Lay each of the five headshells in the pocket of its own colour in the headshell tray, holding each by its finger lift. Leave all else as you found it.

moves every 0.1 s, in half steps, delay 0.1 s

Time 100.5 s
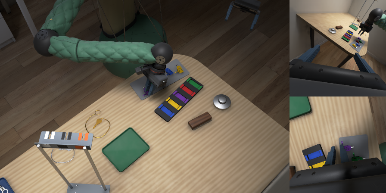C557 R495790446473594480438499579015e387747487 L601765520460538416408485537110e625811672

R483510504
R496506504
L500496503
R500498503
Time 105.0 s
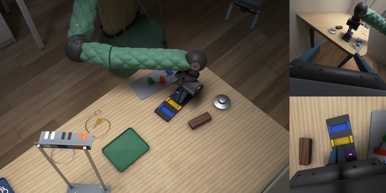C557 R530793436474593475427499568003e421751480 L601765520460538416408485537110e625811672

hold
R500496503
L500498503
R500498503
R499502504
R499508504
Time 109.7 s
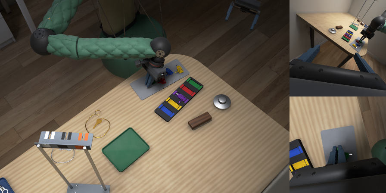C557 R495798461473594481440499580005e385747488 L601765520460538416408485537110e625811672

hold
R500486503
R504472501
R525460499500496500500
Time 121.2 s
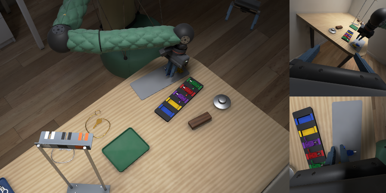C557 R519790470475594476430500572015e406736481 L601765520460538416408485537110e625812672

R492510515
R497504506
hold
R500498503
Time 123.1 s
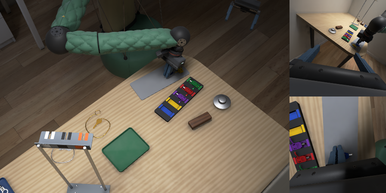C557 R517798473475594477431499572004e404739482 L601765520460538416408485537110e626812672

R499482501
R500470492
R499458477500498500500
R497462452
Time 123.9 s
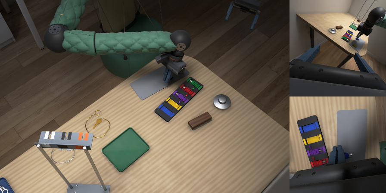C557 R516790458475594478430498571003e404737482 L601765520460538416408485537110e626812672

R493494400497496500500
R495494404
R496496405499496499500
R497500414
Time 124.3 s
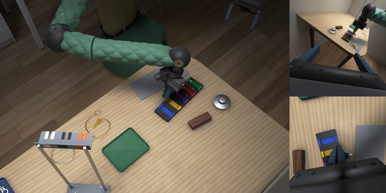C557 R514789436476594477428498570003e405736481 L601765520460538416408485537110e626812672

R496504429
R496508453499498501500
R499512475
R500510492
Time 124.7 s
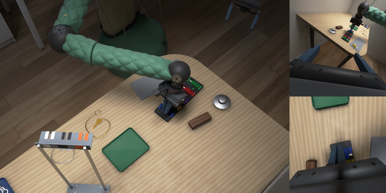C557 R514791420476594477427498568003e409736481 L601765520460538416408485537110e626812672

R500506500499500499500
hold
R500498503
hold
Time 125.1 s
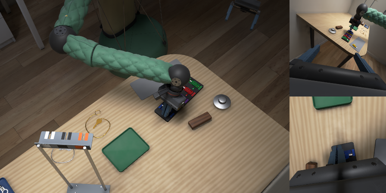C557 R513794419476594476427499568003e409737481 L601765520460538416408485537110e626812672

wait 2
R500502503499500501500
R500510503
R500512503
R499510501
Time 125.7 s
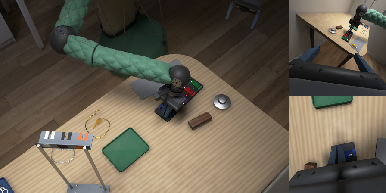C557 R514795419476594476427499568003e409738481 L601765520460538416408485537110e626812672

R499504501
R500500503
R500498503
hold
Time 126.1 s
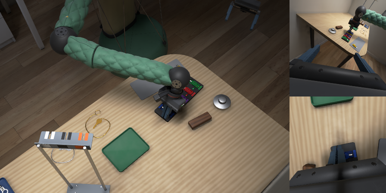C557 R514797419476594476427499568003e409738481 L601765520460538416408485537110e626812672

hold
R499496501500500500512
hold
hold
R500496503
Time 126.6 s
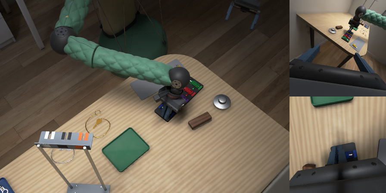C557 R513797419476594476427499568015e409739481 L601765520460538416408485537110e626812672

R500494503
R502482504
R502470510500502500500
R506462532500506500500
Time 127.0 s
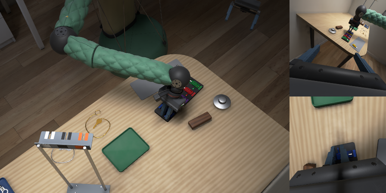C557 R514795419476594476427499568015e409738481 L601765520460538416408485537110e626812672

R512462559500510500500e515490498
R520474582500514500500e515494498
R525486598500518500500e518502498
R524496605501520499500e525508496
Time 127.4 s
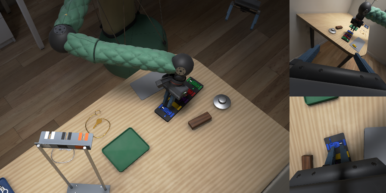C557 R517790433474594478433499574015e409736481 L601765520460538416408485537110e625811672

R523496604501520499500e525510496
R524496605500522500500e530508497 Le498500493
R524496605501522501500e535504497
R524496602501520501500e535482497
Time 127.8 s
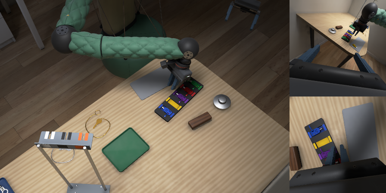C557 R522789455471594482445500584015e412736480 L601765520460538416408485537110e626811672

R522498598500518500500e538474497
R520500585500516500500e532472497
R515504567503512500500e534478498
R508510545
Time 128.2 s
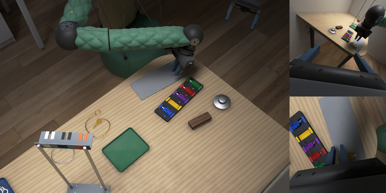C557 R527790473469594485456499590015e417731480 L601765520460538416408485537110e626812672

R504514522500502500500
R502506510500502500500
R500502506
R500498503
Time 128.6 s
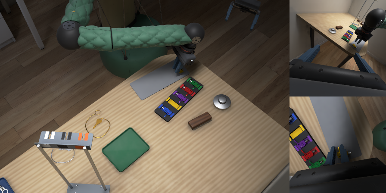C557 R528793478469594487458499591015e419730480 L601765520460538416408485537110e626812672

R501498501
hold
hold
hold
R499506504
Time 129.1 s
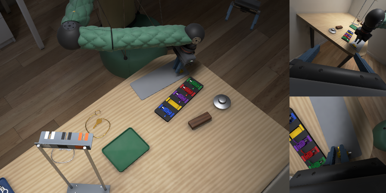C557 R528793478469594487458499591015e419731480 L601765520460538416408485537110e626812672

R499514504
R499518501
R499514501500500500492
R500508503
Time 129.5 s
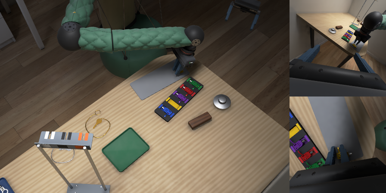C557 R528796478469594487458499591015e419732480 L601765520460538416408485537110e626812672

R500502503
hold
R500498503500500500495
hold
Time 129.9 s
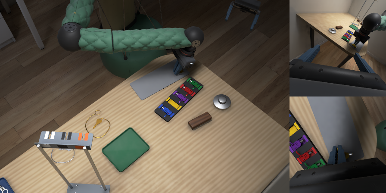C557 R528798478469594487458499591004e419732480 L601765520460538416408485537110e626812672

R500496503
R499486501
R499474499500498500500
R497462479499494499500
R493458454499490499500
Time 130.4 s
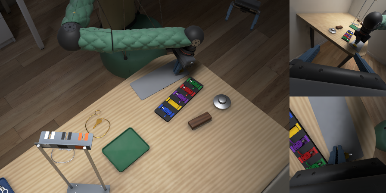C557 R528795477469594487457498590003e419732480 L601765520460538416408485537110e626812672

R490468424500484500500
R490484403500478500500
R489494393500474500500e500500500
R487496389499472499500e500498500
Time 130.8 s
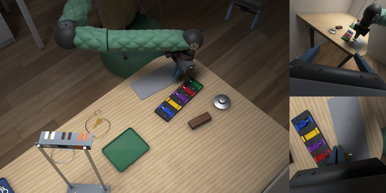C557 R526790462471594484448498585003e416730480 L601765520460538416408485537110e626812672

R489496396497474500500e503500500
R487496397497476500500e513502498
R488500411497480500500
R492506428497484500500
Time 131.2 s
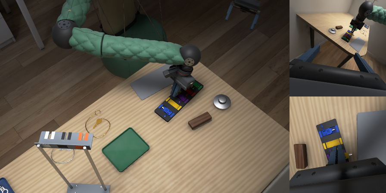C557 R523790439474594479432498574003e414729480 L601765520460538416408485537110e626812672

R495514455
R498516482500496500500
R498510496
hold
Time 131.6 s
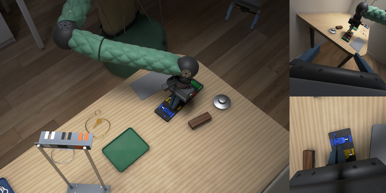C557 R522793428476594476427498568003e414730480 L601765520460538416408485537110e626812672

R500498503
hold
hold
hold
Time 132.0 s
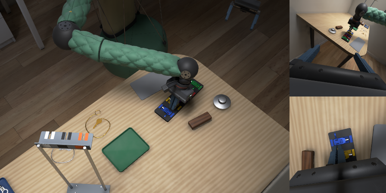C557 R522794428476594476427498568003e414731480 L601765520460538416408485537110e626812672

R500502503
R500508503499498501500
R500512503
R500508503
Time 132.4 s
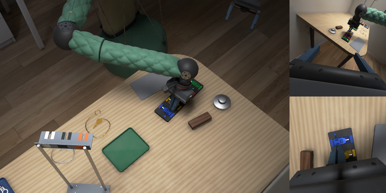C557 R522795428476594476426498568003e415731480 L601765520460538416408485537110e626812672

R499504501
R499500501
hold
R500498503
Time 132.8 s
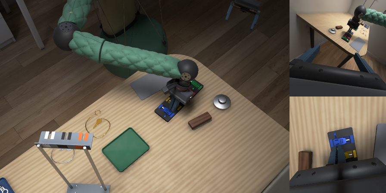C557 R522797428476594476426498568003e415732480 L601765520460538416408485537110e626812672

hold
hold
R500496503500500500512
hold
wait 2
